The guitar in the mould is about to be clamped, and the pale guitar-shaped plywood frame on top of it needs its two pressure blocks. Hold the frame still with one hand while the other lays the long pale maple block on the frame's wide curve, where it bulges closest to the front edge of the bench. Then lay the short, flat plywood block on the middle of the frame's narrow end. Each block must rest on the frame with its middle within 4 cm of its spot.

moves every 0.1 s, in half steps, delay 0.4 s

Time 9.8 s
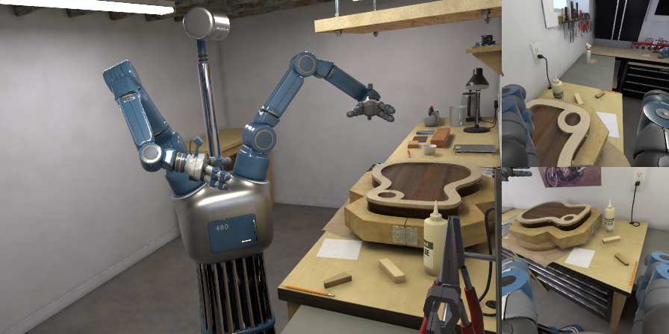C514 R471574550596529504499519402115t500428616i515570617m485570617e394500593 L603554626476515404403491523115t500572616i515429617m485429617e550506672

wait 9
L499502497i500501500m500501500
L495510484503500499500t500495500i500506500m500506500
L492522467505498498500t500488500i500512500m500512500
L488534449510498498500t500488500i500511500m500511500
L483542436513496497500t500490499i500511499m500511499
L481548423515496496500t500490499i500511499m500511499
L481552419520494497500t500489500i500511500m500511500
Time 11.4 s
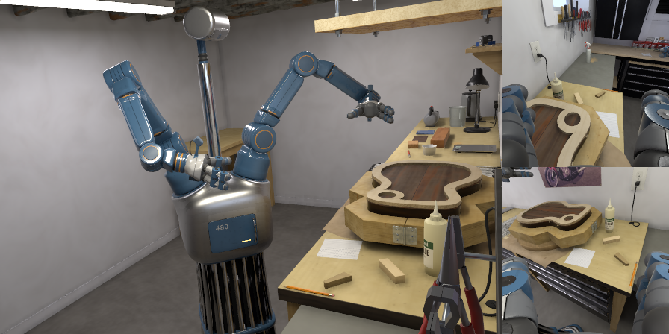C514 R471574550596529504499519402115t500428616i515570617m485570617e394500592 L602556624476516404403491522114t500569616i515433618m485433618e550506671

L480554416523494494500t500488498i500512497m500512497
L480554416525494495500t500488496i500512495m500512495
L480556416527492496500t500488494i500513493m500513493
L478556415527492496500t500487493i500512494m500512494
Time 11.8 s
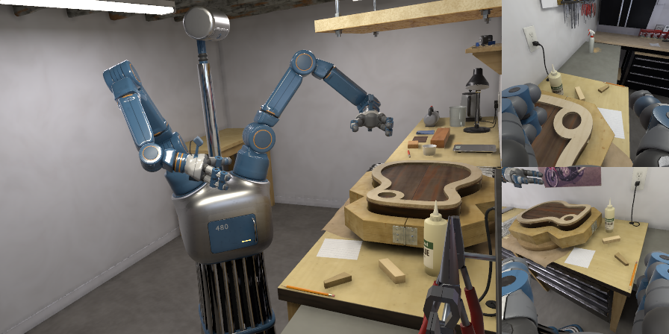C514 R471574550596529504499519402115t500428616i515570617m485570617e394500592 L598566608479526406402491519086t500556616i515447617m485447617e549504668

L477554417530492495500t500494499i500504500m500504500
L475554416531492496500t500499499i500501499m500501499
L475554416530490497500t500497498i500503499m500503499
L477556417530490497500t500494497i500505498m500505498
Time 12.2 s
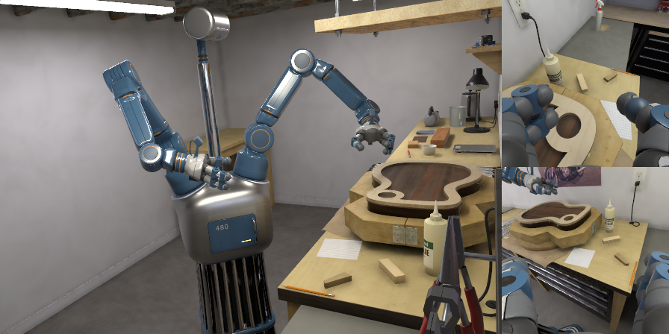C514 R471574550596529504499519402115t500428616i515570617m485570617e394500592 L594578589485545412401491512058t500542612i515461612m485461612e549504663

L479556418530492497500t500500499i500501499m500501499
L481556419530492497500t500498499i500501499m500501499
L482558417530492499500
L480558416527492500500t500499500
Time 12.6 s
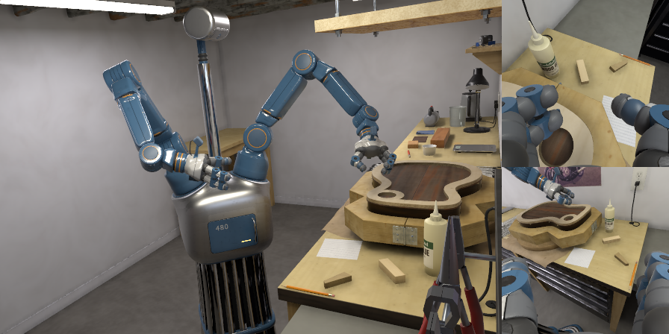C514 R471574550596529504499519402115t500428616i515570617m485570617e394500592 L589591570491564424400491504048t500536609i515465610m485465610e552506656

L482560417527492500500
L486562417525492499500
L491566421524492501500
L494568428521494502500
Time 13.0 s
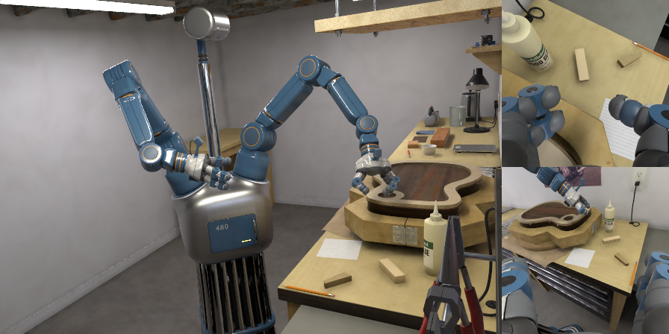C514 R471574550596529504499519402115t500428616i515570617m485570617e394500592 L585604552495579439400492497044t500534608i515467609m485467609e555511639

L499568436520494501500
L504566448517494502500
L506560462513496502500
L510552476509498500500
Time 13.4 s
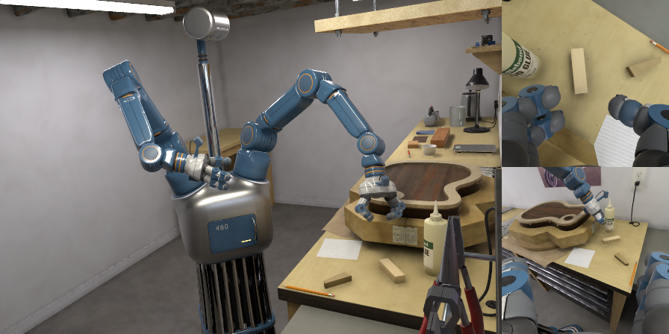C514 R471574550596529504499519402115t500428616i515570617m485570617e394500593 L583618533497590456401492490044t500534608i515467609m485467609e551522613

L510542485505498498500
L508532493503498499500
L504518497
hold
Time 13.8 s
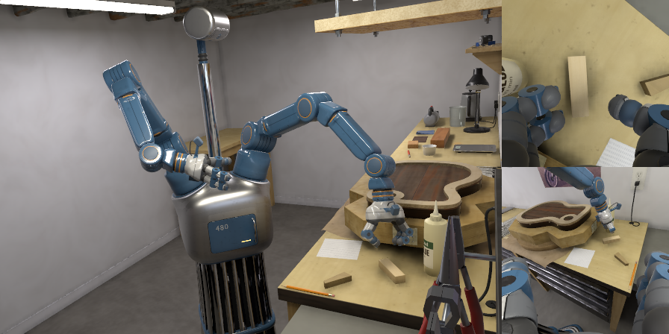C514 R471574550596529504499519402115t500428616i515570617m485570617e394500593 L583632523497594467401492486044t500534608i515467609m485467609e548539596

hold
hold
hold
hold
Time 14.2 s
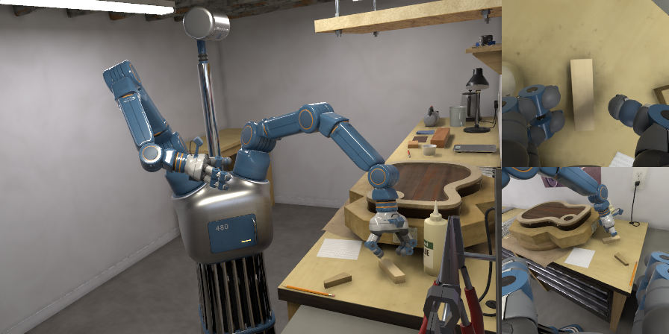C514 R471574550596529504499519402115t500428616i515570617m485570617e394500592 L585638521498595469401493485044t500534608i515467609m485467609e548547593

L499498502
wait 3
L500518500
L502538501
L502548501
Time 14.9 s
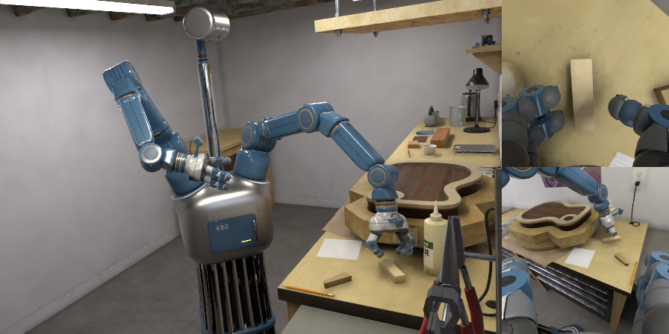C514 R471574550596529504499519402115t500428616i515570617m485570617e394500592 L585638521498595468401493485044t500534608i515467609m485467609e548547593

L502544501
L499536502
L499524502
L500512500
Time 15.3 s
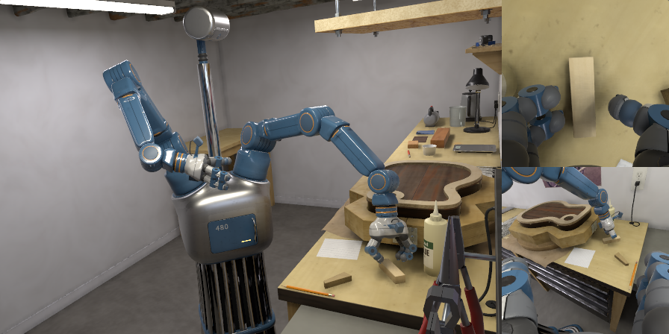C514 R471574550596529504499519402115t500428616i515570617m485570617e394500592 L585644521498595469401493485044t500534608i515467609m485467609e548550592

hold
hold
hold
Lt500494499i500505500m500505500
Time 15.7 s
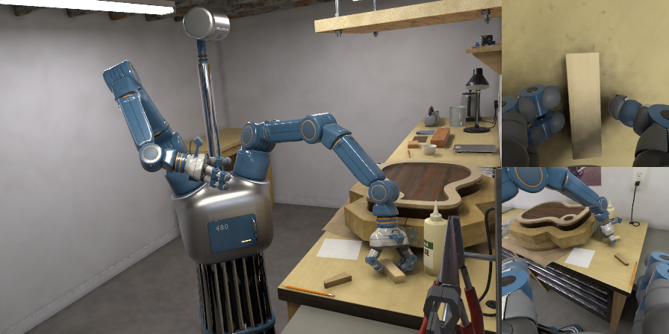C514 R471574550596529504499519402115t500428616i515570617m485570617e394500592 L585651521498595469401493485044t500534608i515467609m485467609e549556591

hold
Li500505500m500505500
Lt500495500i500505500m500505500
Lt500495500i500505500m500505500
Lt500495500i500505500m500505500
Lt500495500i500505500m500505500
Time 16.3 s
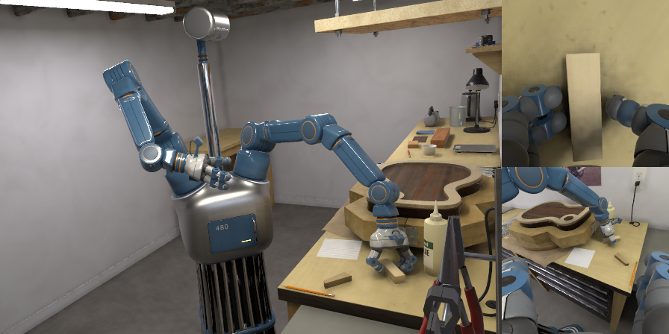C514 R471574550596529504499519402115t500428616i515570617m485570617e394500592 L585651521498595468401493485038t500531608i515470609m485470609e549557591

Lt500501500i500503500m500500499
Lt500498499i500502499m500502499
Lt500495497i500503498m500504498
Lt500493496i500504497m500505498
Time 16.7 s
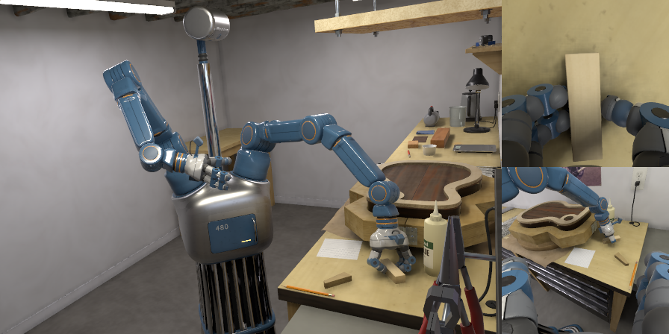C514 R471574550596529504499519402115t500428616i515570617m485570617e394500592 L585651521498595468401493485028t500526608i515475609m485475609e549557591

hold
L499492502t500494496i500505497m500506497
L499480502t500494497
L500468500
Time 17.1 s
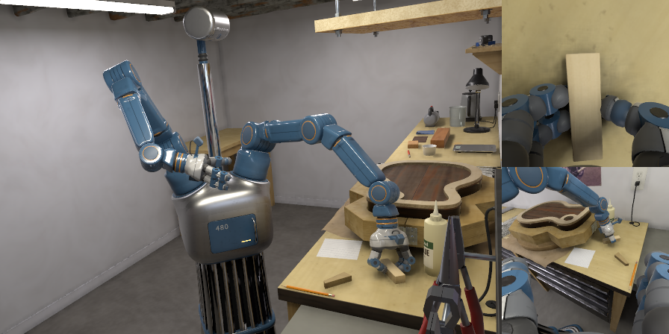C514 R471574550596529504499519402115t500428616i515570617m485570617e394500592 L585651521498595468401493485026t500525608i515476609m485476609e549557591

L500460500
L499460502
L501464503
L502474501
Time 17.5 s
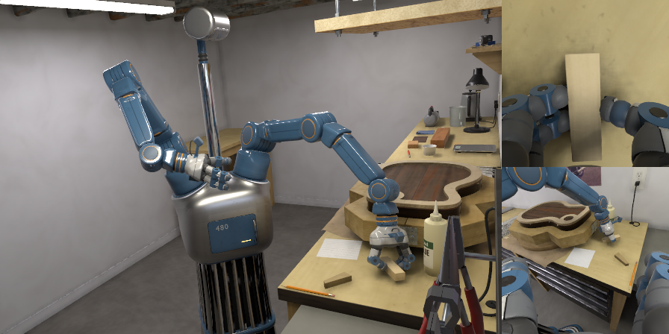C514 R471574550596529504499519402115t500428616i515570617m485570617e394500592 L585648521498595468401493485025t500524607i515476609m485476609e549555591

hold
hold
hold
hold
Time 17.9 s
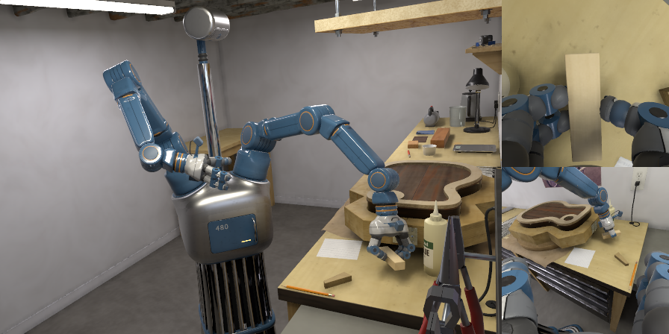C514 R471574550596529504499519402115t500428616i515570617m485570617e394500592 L585640521498595468401493485025t500524607i515476609m485476609e548549592

hold
Le509502505
Le516502513
Le520502514
Rt500501500i500498500m500498500 L499496502e519502512
R510502503t500507500i500493500m500493500 L497482505500496500500e511484514
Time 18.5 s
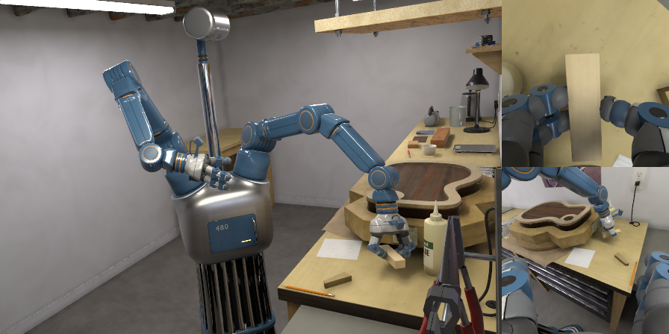C514 R471574550596529504499519402115t500428616i515570617m485570617e394500592 L585640521498595468401493485025t500524607i515476609m485476609e548548593

R523506503t500512500i500488500m500488500 L496464512500492500500
R538508506497502501500t500511500i500489500m500489500 L495442522500486500500
R548510507t500510499i500490499m500490499 L494430538500478500500
R559510507496502500500t500510499i500490499m500490499 L497422550500472500500
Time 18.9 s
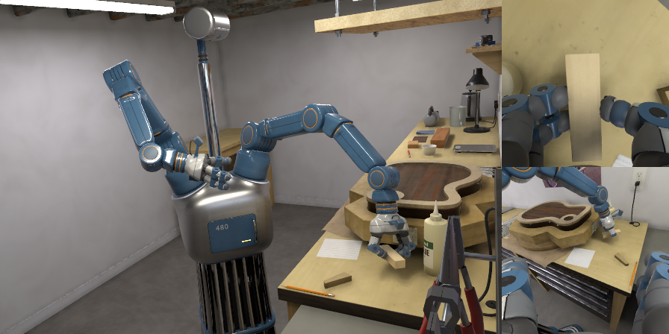C514 R471574550596529504499519402115t500429616i515570618m485570618e394500592 L585640521498595469401493485025t500524607i515476609m485476609e552549595

R566514507493504501500t500511500i500489500m500489500 L502422562502466501500
R575516507493504501500t500511500i500488500m500488500 L504428567502464501500
R577516508495504502500t500512500i500488500m500488500 L508438569500464500500
R577516508493506501500t500511500i500488500m500488500 L511448571500462500500
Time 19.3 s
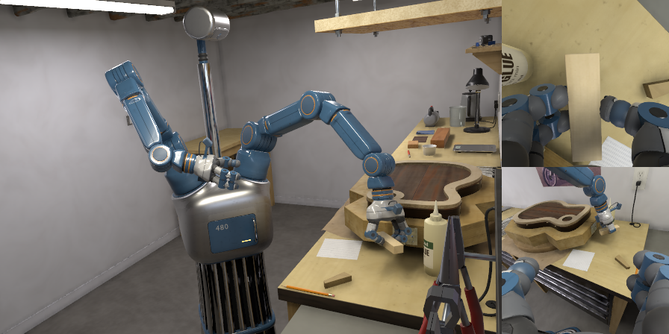C514 R479576551596529503498518402094t500441616i515557618m485557618e397501589 L584628526502595468404493474025t500524607i515476609m485476609e550536600

R577516508493506501500t500512500i500488500m500488500 L511456571502462501500
R577516508492506503500t500512500i500488500m500488500 L512462569502464501500
R578516506490506502500t500506499i500496499m500496499 L514468565502464501500
R578516506490506502500t500502500i500499500m500499500 L516474566500464500500
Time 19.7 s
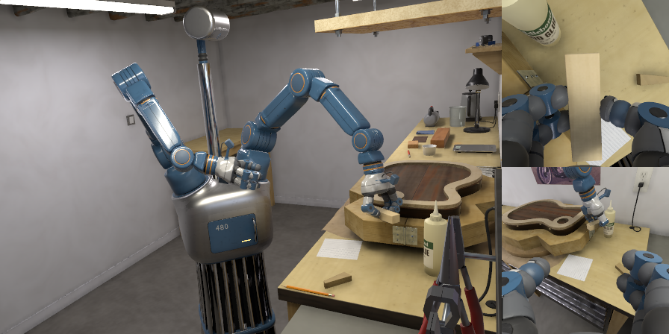C514 R495579552595530500496513401069t500453616i515545618m485545618e404504583 L585613540510595470414493450025t500524607i515476609m485476609e544517610

R578516506490508502500t500502500i500498500m500498500 L516478566500464500500
R579516508490508502500t500510497i500492498m500492498 L517482564502462501500
R577516508490506502500t500503500i500497500m500497500 L518486563502462501500
R578516506489506504500t500506498i500495499m500495499 L518492563501464498500
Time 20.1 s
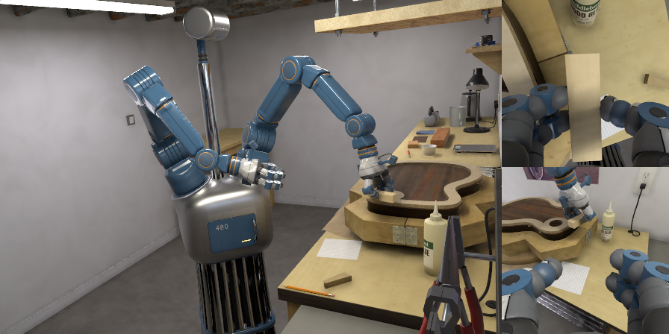C514 R512583554595531494491507401046t500465616i515533617m485533617e415507578 L588604555517595474432492427025t500524607i515476609m485476609e538507618

R578516506489508504500t500498501i500501501m500501501 L518494563501464498500
R577516508492508503500 L518496563502464501500
R577516508490508502500t500497501 L519498564502464501500
R578516506489508504500 L519500564500464500500
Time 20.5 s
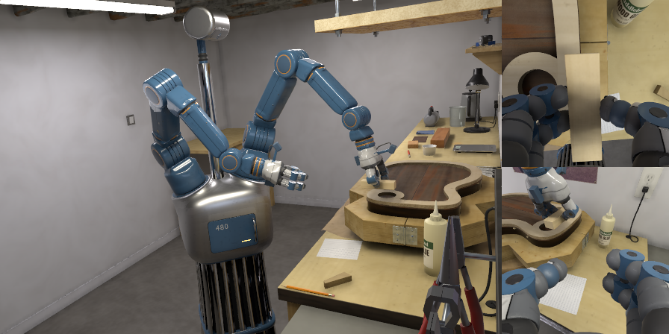C514 R530587556594532488487500401036t500471615i515530617m485530617e431511577 L591600570524595480455492411025t500524607i515476609m485476609e534502624

R578516506489508504500 L519500564500464500500
R578516506491508504500 L518502565500462500500e497496510
R578516506492506503500e576528545 L519502568500462500500
R578516506492506503500e591528577 L521502569502464501500
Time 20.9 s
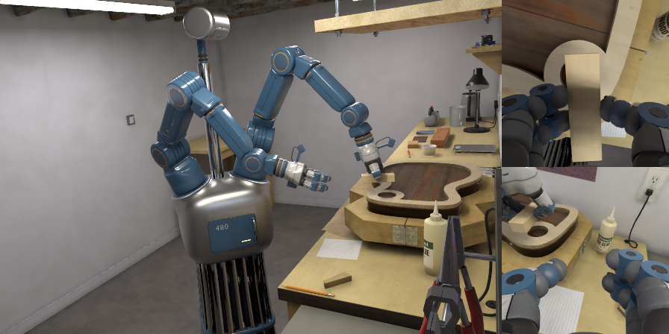C514 R547591557592533480482493402038t500469616i515530617m485530617e448514581 L595599584529595488481493402025t500524607i515476609m485476609e531499627

R578516506492506503500e601534610 L521502569502464501500
R579514508492506503500e599550619 L523502574501464498500
R579510508492506503500e587566611 L522500576501464498500
R578510506490506502500e571578594 L522498576500464500500
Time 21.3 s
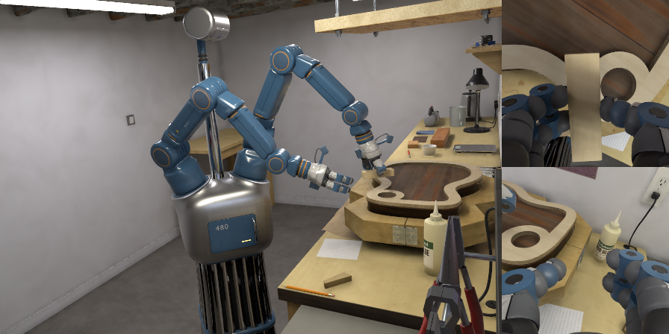C514 R564595559590534474478486404039t500468616i515530617m485530617e465520589 L599600598531595496510492401025t500524607i515476609m485476609e531498629

R578512506492506503500e557586569 L523498579502464501500
R575516507493506501500e541586543 L526498582502464501500
R572518508493506501500e529584517 L526498582500462500500
R564520506495506502500e520580501 L524498586500462500500
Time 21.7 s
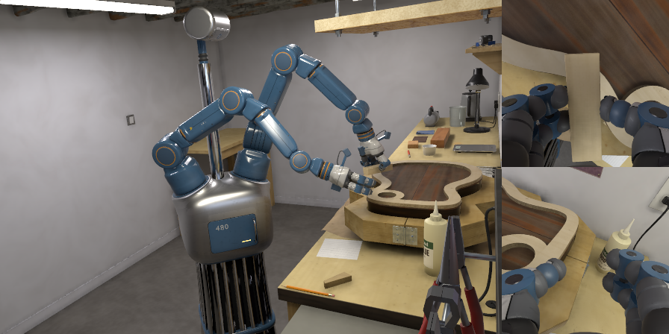C514 R582599560588535468474480406039t500468616i515530617m485530617e485531612 L604600614531595505537492407025t500524607i515476609m485476609e531498630

R555518503495504502500e514578489 L524500586501464498500t500495498i500506497
R546520503e507574481 L524504582501466498500
R538522504497502501500 L522510576500470500500
R522522500 L520512566502474501500
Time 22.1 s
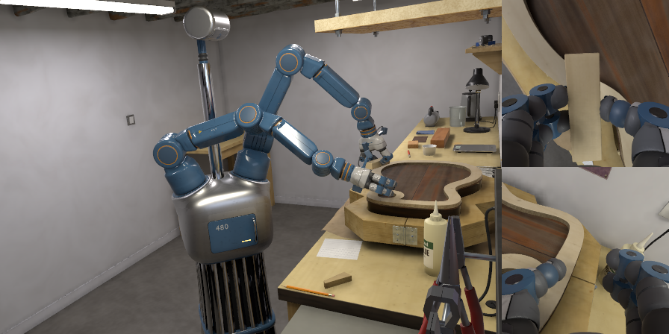C514 R598603562586534463471474408039t500468616i515530617m485530617e495549621 L610600632528595513562493422025t500524607i515476609m485476609e535499632

R507524499498502499500 L517514556502478501500
R500520500 L511518541500482500500
R499516502 L506518532500486500500
L504512518
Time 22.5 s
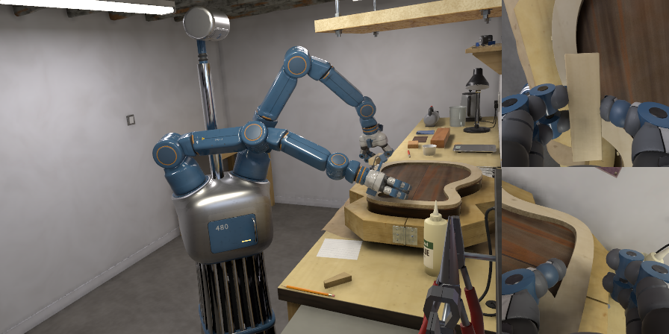C514 R609608563585535460469471409039t500468616i515530617m485530617e497566617 L615601651524595520580493440025t500524607i515476609m485476609e541502633

L504504506500498500500
Rt500497501 L503500499
R498512499
Rt500496501
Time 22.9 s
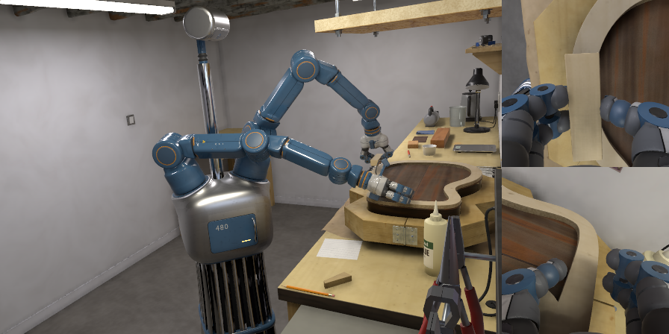C514 R610612563585534459468471410038t500470615i515530617m485530617e497571616 L617605661520595524588493452025t500524607i515476609m485476609e547506633

hold
Rt500496501
Rt500495501
L503502499
Rt500495501
Rt500495501
Rt500495501
Rt500494501
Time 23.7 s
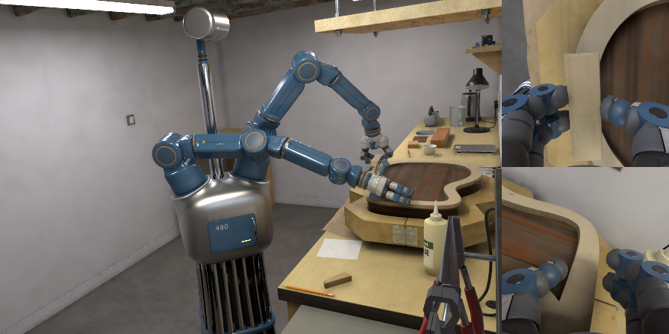C514 R610612563585534459468471410038t500470616i515530617m485530617e497571616 L617606661520595524588493453025t500524607i515476609m485476609e548507633

Rt500502501i500495500m500495500
Rt500509500i500490500m500490500 L502504501
Rt500501499i500498499m500498499 L502508501
Rt500505498i500495498m500495498 L500514500
Rt500508497i500493497m500493497 L499516497
Rt500509497i500492498m500492498 L499516497
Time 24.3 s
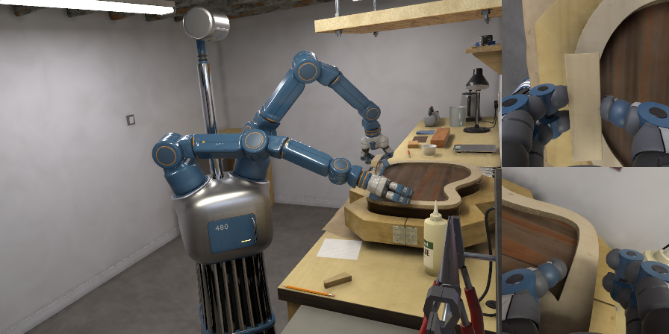C514 R610612563585534459468472410038t500469616i515530618m485530618e497571616 L618606661520595524588493453025t500524607i515476609m485476609e548507633

Ri500494498m500494498 L500514500
L502512501
L501510498
L501508498
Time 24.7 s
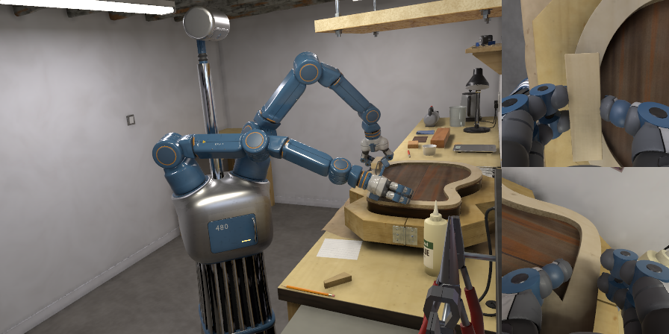C514 R610612564585534460468471409025t500476614i515523616m485523616e497571617 L618609661520595524588493453025t500524607i515476609m485476609e549508632

hold
L502502501
hold
hold
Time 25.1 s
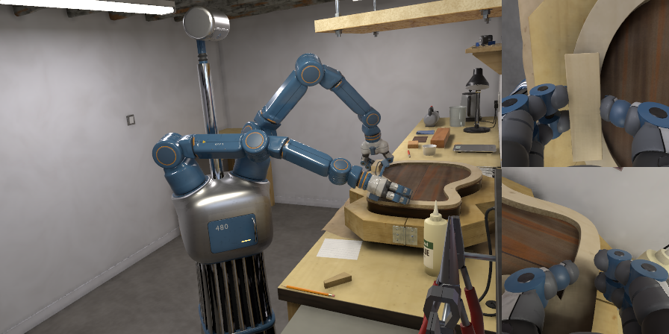C514 R610612563585534459468471410015t500482612i515518614m486521616e497571617 L618611661520595524588493453025t500524607i515476609m485476609e550509632

Lt500496498i500505498
Lt500498499i500502499m500502499
Lt500501500i500499500m500499500
Lt500501500
Lt500502500i500498500m500498500
Lt500502500i500497500m500498500
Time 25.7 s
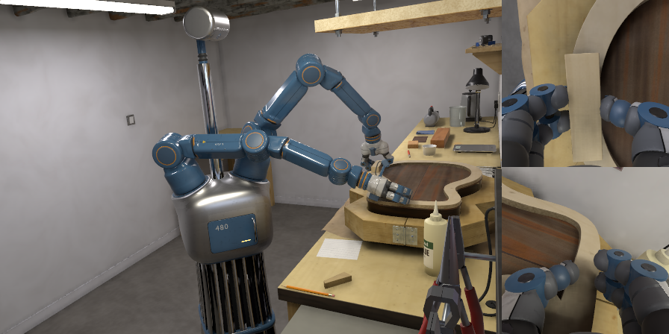C514 R610612563585534459468471410015t500482612i515518614m486521616e497571617 L618612661520595524588493453025t500524607i515476609m485476609e551510632

Lt500505500i500495500m500495500
Lt500508500i500493500m500493500
Lt500506500
Lt500504500
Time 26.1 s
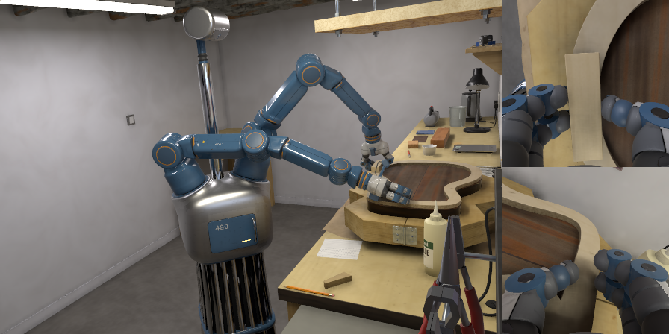C514 R610612563585534459468471410015t500482612i515518614m486521616e497571617 L618612661520595524588493453029t500526608i515475609m485475609e551510632

hold
hold
hold
L500490500
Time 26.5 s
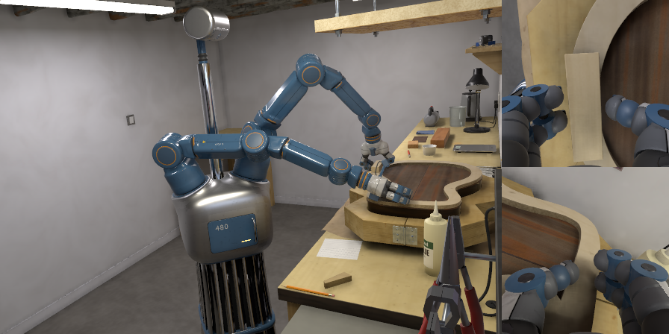C514 R610612563585534459468471410015t500482612i515518614m486521616e497571617 L618612661520595524588493453040t500532608i515469609m485469609e551510632

L500478500
L500466500
L501462498
L501464498
L503468499
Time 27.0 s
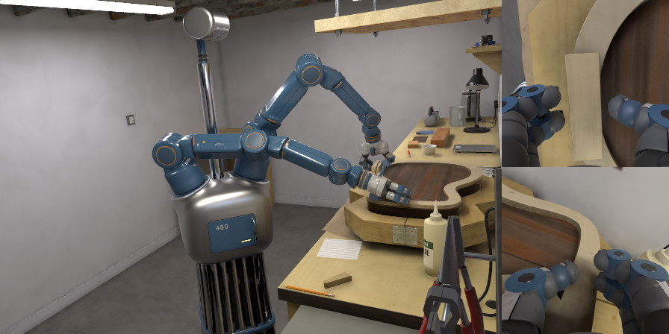C514 R610612563585534459468471410015t500482612i515518614m486521616e497571617 L618611661520595524588493453044t500534608i515468609m485467609e550509632

L502480501
hold
hold
hold
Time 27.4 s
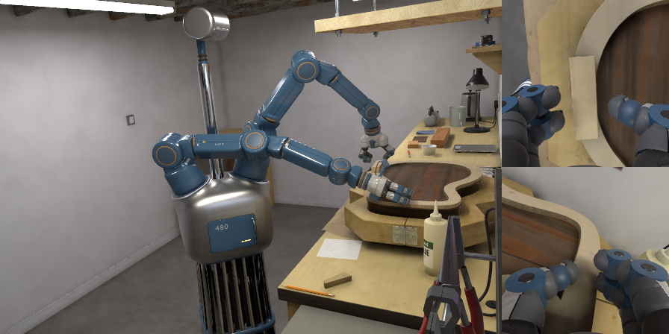C514 R610612563585534459468471410014t500482612i515518614m486521616e497571617 L617603661520595524588493453044t500534608i515467609m485467609e546506633

hold
Rt500499500 Lt500499500
Rt500495502i500504502m499501500 Lt500497499i500502499m500502499
Rt500489503i500510503m499506501 Lt500499500i500501500m500501500
Rt500486504i500512503m499509502 Lt500498499i500502499m500502499
Rt500486503m500508501 Lt500500501i500501500m500501500
Rt500487503
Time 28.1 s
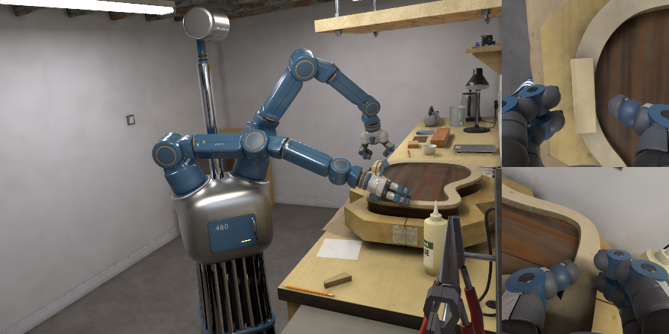C514 R610612563585534459468471410014t500482612i515518614m486521616e497571617 L618601661520595524588493453044t500534608i515467609m485467609e545505634

Rt500488502
Rt500489502i500502500
R500504500
R499488497t500491501 Lt500500499
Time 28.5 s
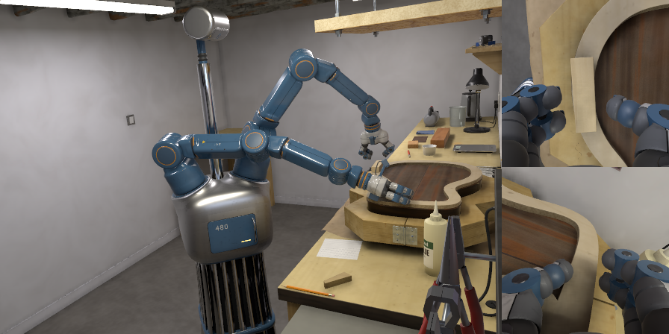C514 R610612563585534459468471410030t500475614i515527617m485527617e497571616 L617601661520595524588493453041t500532607i515469609m485469609e545505634

R489468490500504504500t500493501
R468452470503508504500t500499500
R447452455504512504500t500504500e495426518 L494496495
R431460445508516506500t500506499e493430519 L481494479500502500500
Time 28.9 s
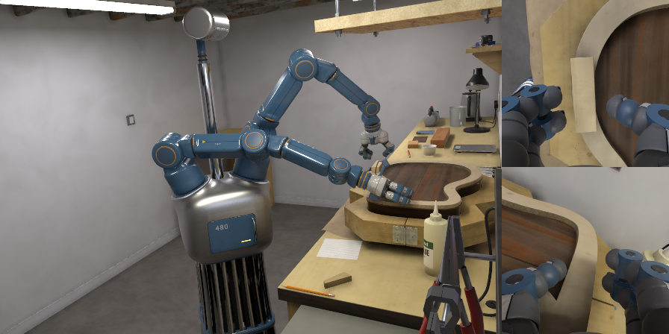C514 R610611562585534459468471410040t500468616i515530617m485530617e497571616 L617601661520595524588493453041t500532608i515469609m485469609e545505634

R422464441509518505500e487426509 L472492463500504500500
R415468441509518505500e481426502 L462490447500506500500
R414476445511518505500t500502500 L453492434500506500500e452488462
R410478448511518505500 L448494422502508501500e445496441
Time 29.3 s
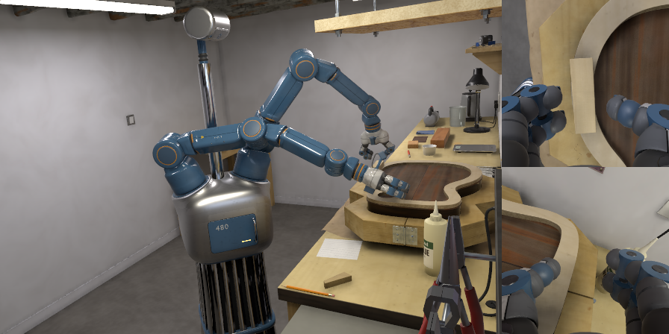C514 R603603556581537455464472411045t500463617i515530617m485530617e496558618 L617601661520595524588493453041t500532608i515469609m485469609e545505634

R409480449509518505500 L448496413501510503500e441500439
R408484451509518505500 L448500409501512503500e441506439
R406486455509516505500 L451502410501512503500e443508444
R405486458509516505500 L454504409499514502500e448508456
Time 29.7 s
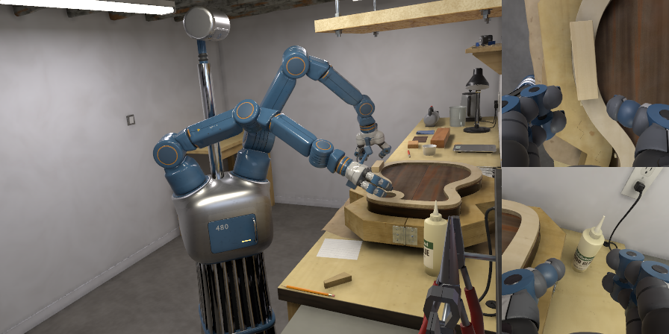C514 R585596544573544448453477415040t500468616i515530617m485530617e492542619 L609599649521595523586493450041t500532607i515469609m485469609e536501629

R404488460511518505500 L452508409499514502500e449512459
R403488462512518504500 L452510409501514503500e447520453
R402488464510516503500 L454512409501516503500e450520457
R401490466510516503500 L454512409501516503500e456518467
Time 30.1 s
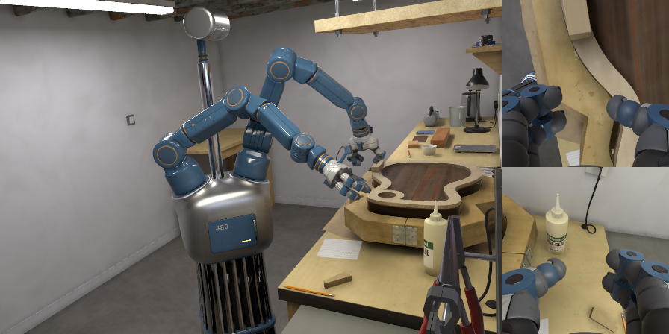C514 R565593533565550442443481420039t500468616i515530617m485530617e486530617 L598599629522595522582495442041t500532607i515469609m485469609e523502615

R399490469510516503500 L454514409501516503500
R400490472510516503500 L454516409502516501500
R397490473512516504500 L455518412502518501500e456532462
R398492475513516502500 L456522410499518502500e458534463
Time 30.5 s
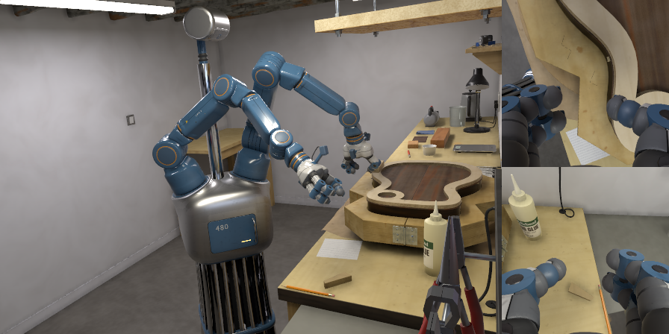C514 R543590524556556439434485426039t500468616i515530617m485530617e477519613 L588601609523595520574496433041t500532607i515469609m485469609e512506605

R397492477511516501500 L454524409499516502500e466532469
R398492480511516501500 L455526412502516501500
R397492482511516501500 L458528414502516501500
R396494483511516501500 L458532414501516503500
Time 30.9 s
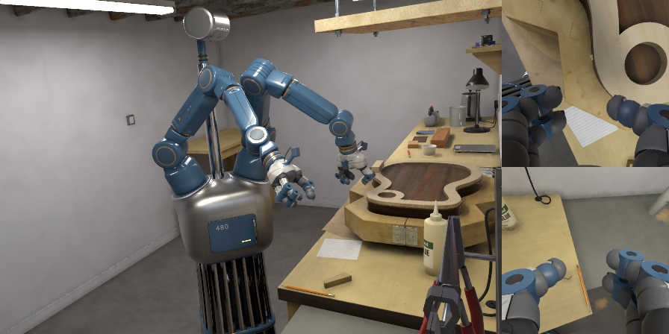C514 R521588517547562437426490434039t500468616i515530617m485530617e465509607 L578605589524595519565498424041t500532607i515469609m485469609e502512597

R400494485511516501500 L457534413501514503500
R407494489509514500500 L459536412500514500500
R417494492509512500500 L463538414500512500500
R429496493507510499500 L462540416500512500500e481568466
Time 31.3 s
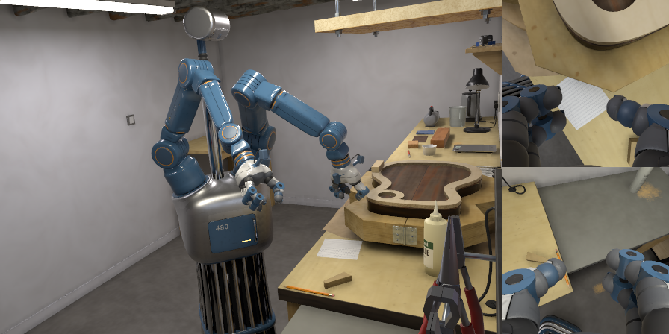C514 R498586512539567437418495443039t500468616i515530617m485530617e450502601 L568610568526595517555500417041t500532607i515469609m485469609e495520590

R440496494504508500500 L462542416502512501500e485572468
R454498497504506500500 L464544417502512501500e497566474
R469496500504504500500 L466544422499512502500e507562477
R486498502e485500499 L469544428499510502500
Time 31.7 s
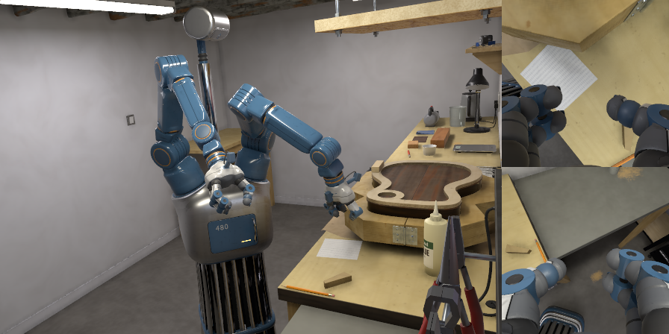C514 R478585509532572439412498452039t500468616i515530617m485530617e431498595 L560619549526595515547501411041t500532607i515469609m485469609e492531583

Re505498503 L473540437500508500500
L479534449500508500500
L482532460500506500500
L487528473
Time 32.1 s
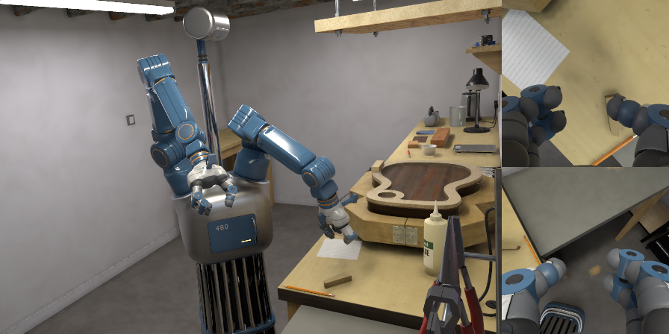C514 R467584508529574440410500456039t500468616i515530617m485530617e419497594 L551628530527595514538503408041t500532607i515469609m485469609e491546577

L492520485498502499500
L496510494
hold
hold
